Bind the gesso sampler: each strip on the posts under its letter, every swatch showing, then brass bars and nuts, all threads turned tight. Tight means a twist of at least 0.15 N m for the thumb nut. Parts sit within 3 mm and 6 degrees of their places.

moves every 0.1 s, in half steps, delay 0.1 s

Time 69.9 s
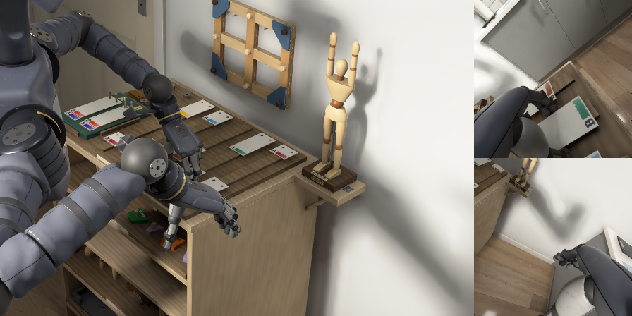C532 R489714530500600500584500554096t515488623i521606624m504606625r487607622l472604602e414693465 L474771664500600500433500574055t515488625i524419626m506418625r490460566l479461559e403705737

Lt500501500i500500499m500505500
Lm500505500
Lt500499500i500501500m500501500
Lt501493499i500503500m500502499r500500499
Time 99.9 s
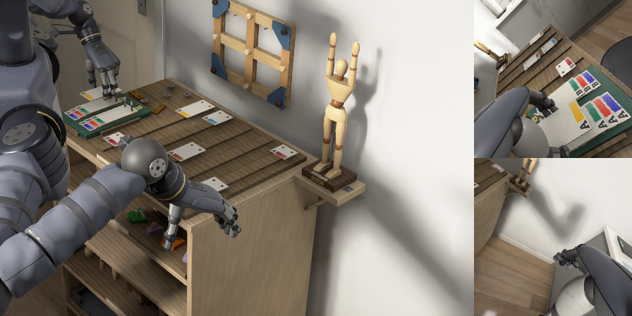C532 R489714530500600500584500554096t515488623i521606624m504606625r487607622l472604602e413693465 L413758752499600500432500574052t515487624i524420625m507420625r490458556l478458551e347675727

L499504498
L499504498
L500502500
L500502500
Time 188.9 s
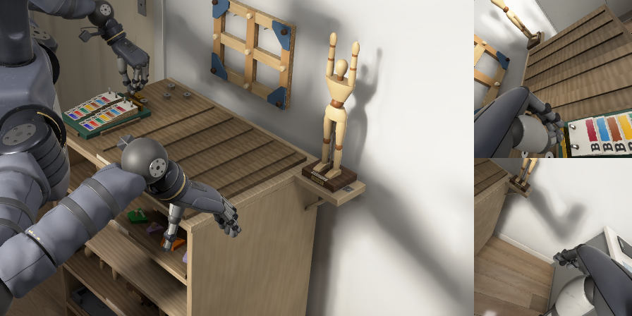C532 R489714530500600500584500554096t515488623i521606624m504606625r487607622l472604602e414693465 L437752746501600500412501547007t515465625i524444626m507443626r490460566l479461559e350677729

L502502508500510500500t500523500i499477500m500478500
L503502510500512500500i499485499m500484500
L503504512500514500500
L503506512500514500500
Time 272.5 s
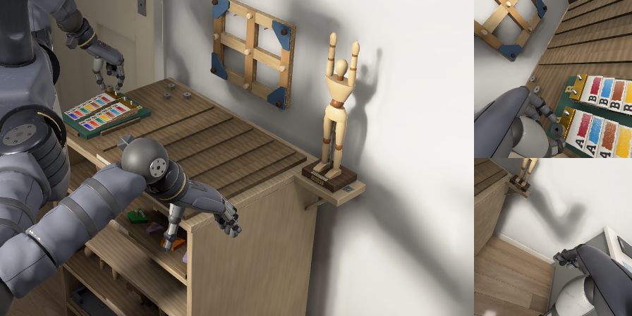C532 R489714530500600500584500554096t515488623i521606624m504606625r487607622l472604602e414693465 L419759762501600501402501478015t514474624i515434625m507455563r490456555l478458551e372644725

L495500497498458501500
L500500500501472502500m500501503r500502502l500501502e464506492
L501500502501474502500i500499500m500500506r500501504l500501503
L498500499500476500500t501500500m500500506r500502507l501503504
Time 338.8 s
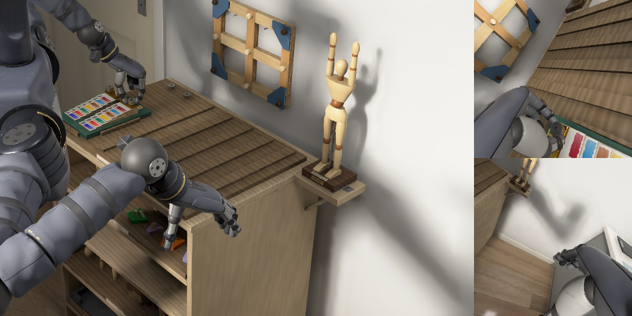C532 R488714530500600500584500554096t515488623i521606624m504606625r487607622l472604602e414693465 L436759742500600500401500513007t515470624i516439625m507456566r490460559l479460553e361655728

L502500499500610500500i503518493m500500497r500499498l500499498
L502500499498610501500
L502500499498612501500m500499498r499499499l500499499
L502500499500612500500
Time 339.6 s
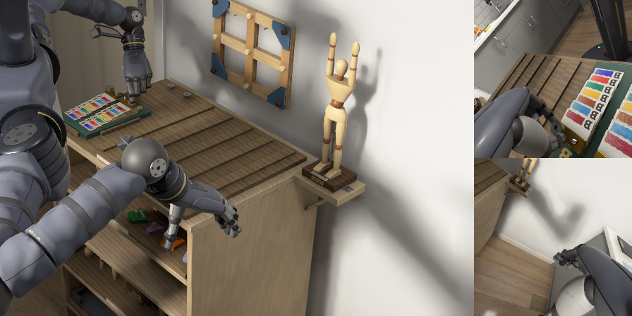C532 R489714530500600500584500554096t515488623i521606624m504606625r487607622l472604602e414693465 L436759742500600500479500598007t516469624i515438625m507455563r490457556l478459551e371678737

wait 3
L499500498
hold
hold
Lt501485496i503515495
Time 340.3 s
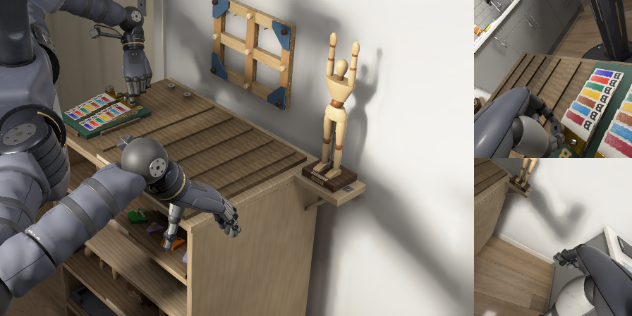C532 R489714530500600500584500554096t515488623i521606624m504606625r487607622l472604602e414693465 L436759742500600500478500598007t515469624i515438625m507455563r490457556l478459551e371678737

L501500498500492500500t500495499i501505499
L501500498500454500500t500501500i500499500
L500500500500414500500t500501500i499498500
L498500501500394500500t501502500i499496500e454430470
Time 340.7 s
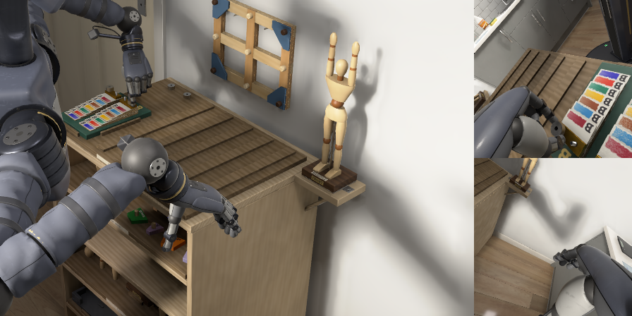C532 R489714530500600500584500554096t515488623i521606624m504606625r487607622l472604602e414693465 L436759742500600500456500590010t514471625i516437626m507455563r490457556l478459551e367671735

L498500501500388500500t501503500i499496500
L500500500500388500500i500497500
L499500502502388499500m500500501r500500501
L499500502502388499500m500501504r500502502l500501502
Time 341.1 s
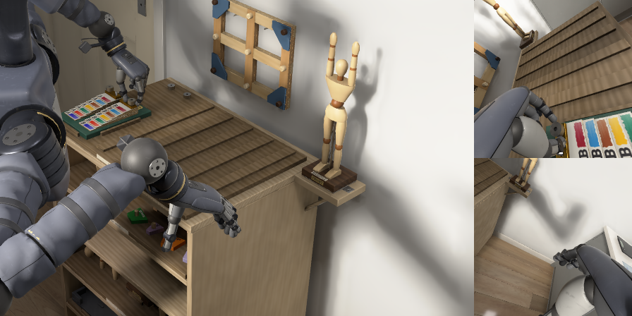C532 R489714530500600500584500554096t515488623i521606624m504606625r487607622l472604602e414693465 L436759742499600500404500528015t515474625i515433626m507455563r490457556l478459551e361656728

L500498500499388498500m500501507r500503504l500502505
L502498499499390498500m499501507r500501506l500501504
L501498502502390499500r500500504
L499500502502390501500m500500504r500500502l501500502e577480507
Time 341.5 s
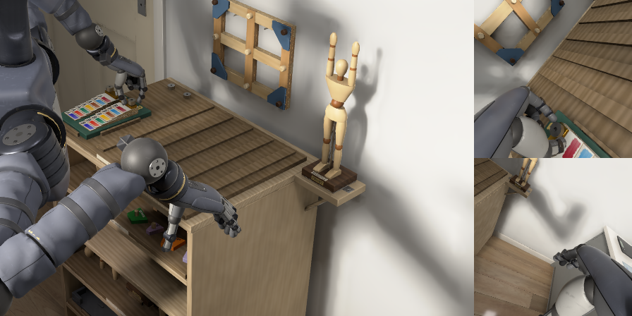C532 R489714530500600500584500554096t515488623i521606624m504606625r487607622l472604602e414693465 L436759742501600499415500447015t515474625i515433626m506457570r490460562l478460555e373644725

L498502501501398502500m500500502r500500502
L498502499501436502500m500500502r500500502l500500502
Lm500499502r500500502l500500502
Lr500500502
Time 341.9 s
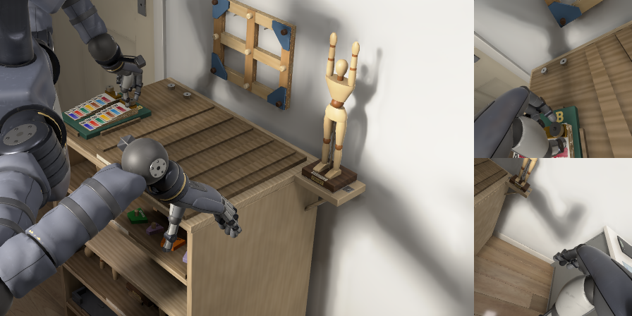C532 R489714530500600500584500554096t515488623i521606624m504606625r487607622l472604602e414693465 L436759742500600500459500409015t515474625i515432626m506457573r490460564l478460557e381645728

hold
L501500502500500500500t500494500i500505500r500500501l501501501
Li500506500
Lt500494500i500506500
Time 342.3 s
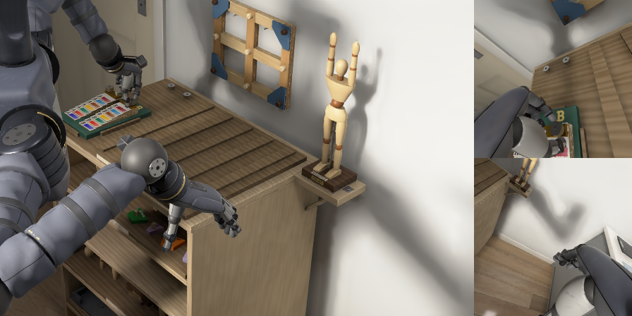C532 R489714530500600500584500554096t515488623i521606624m504606625r487607622l472604602e414693465 L436759742500600500460500409011t515472625i515435626m507456574r490460566l479461559e381645728

L500498500500502500500t500498499i500502499
Lt501491497i501508497m500500499r500500499l500499499
L500500500502502499500t502483495i503516495m500500497r500500497l500500498
L500500500502510499500t502479493i503520493l501500497
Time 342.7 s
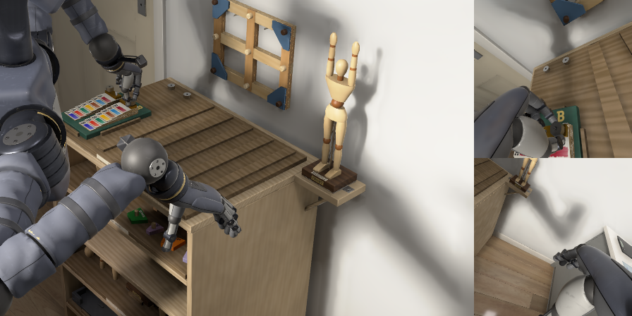C532 R489714530500600500584500554096t515488623i521606624m504606625r487607622l472604602e414693465 L436759742500600500459500409008t515470624i515438625m507456574r490460565l479461559e381645728

L502498501499546498500i503519493m500500497r500500497l501500497e480486489
L505498503499588498500m500500497r500500497
L502498501500608500500t502479493m500500497r500500497l500500498
L502498499500610500500m500500497r500500497l500500498
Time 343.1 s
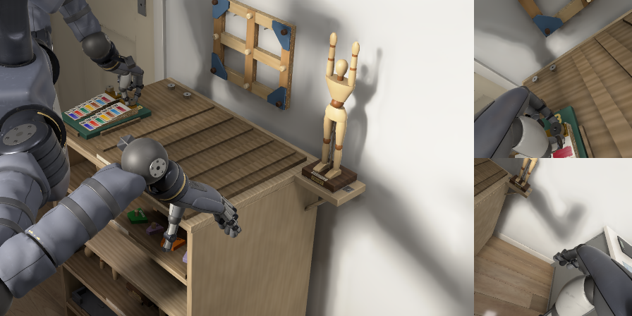C532 R489714530500600500584500554096t515488623i521606624m504606625r487607622l472604602e414693465 L436759742500600500417500444007t515470625i516439625m507456569r490460561l479461555e372644726

L502500499500610500500
L502500499500612500500m500500497r500499497l500499498
L500500500500612500500
L502500499500612500500m500500497l500499498
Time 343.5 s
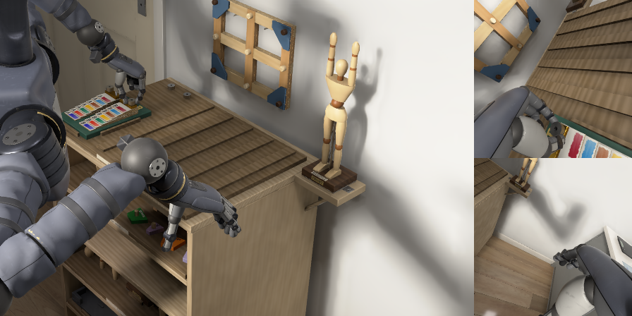C532 R489714530500600500584500554096t515488623i521606624m504606625r487607622l472604602e414693465 L436759742500600500401500513007t515470624i515439625m507456566r490459558l479460553e360658728

L501500498500612500500m500500497r499499499l500499499
L501500498500610500500
L501500498500610500500
L501500498498602501500m500499499r500499499l500499499
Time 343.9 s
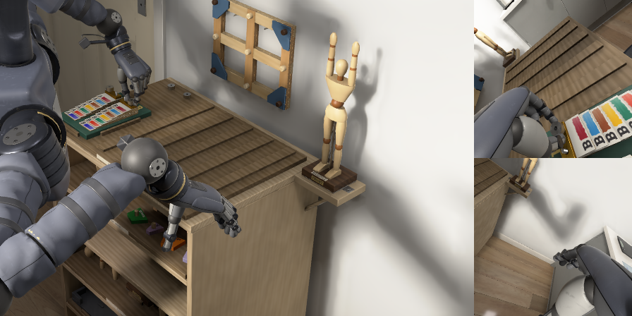C532 R489714530500600500584500554096t515488623i521606624m504606625r487607622l472604602e414693465 L436759742500600501443500582007t516469624i515439625m507456563r490459557l478459552e367672735

L500500500499564502500
hold
L499498498500504500500
hold
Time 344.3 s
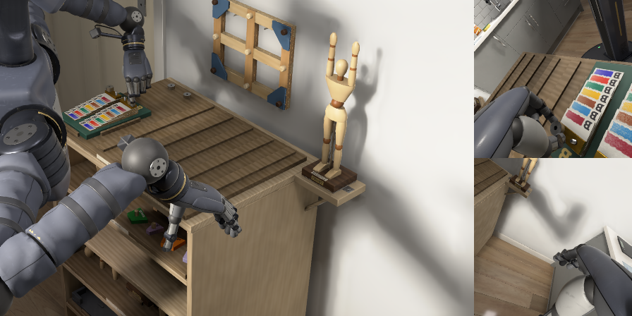C532 R489714530500600500584500554096t515488623i521606624m504606625r487607622l472604602e414693465 L436759742500600500479500598007t516469624i515438625m507455562r490458556l478458551e371679737

hold
Lt500485495i503515495r500499500
L501500498500492500500t500495499i501505499r500499500
L502500499500452500500t500501500i500499500r500501500e478468490
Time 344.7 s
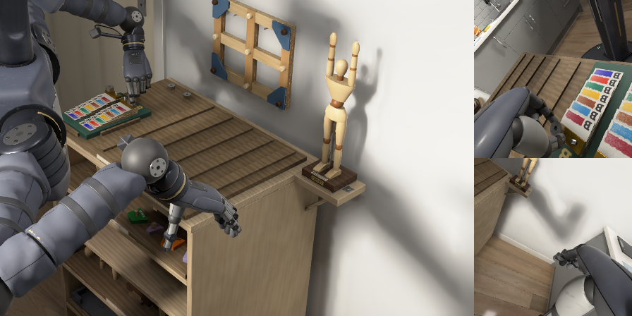C532 R489714530500600500584500554096t515488623i521606624m504606625r487607622l472604602e414693465 L436759742500600500472500596009t516470625i516438625m507455562r490457556l478458551e370678737

L500500500500412500500t500502500i499498500r500501500
L498500501500392500500t500502500i499496500
L498500501500388500500t501503500i500497500e457430467
L500500500502388499500
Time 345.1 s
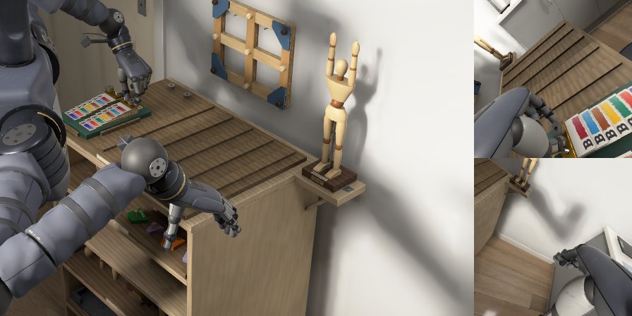C532 R489714530500600500584500554096t515488623i521606624m504606625r487607622l472604602e414693465 L436759742499600500417499556014t515473625i515434625m507455562r490458556l478458551e362664731

L500500500501388498500m500500501
L499500502499388498500i500499500m500501505r500502502l500501501
L499498502500390500500m500501506r500501506l501502505
L502498499502390499500t499500500m499500506r500501506l500501504
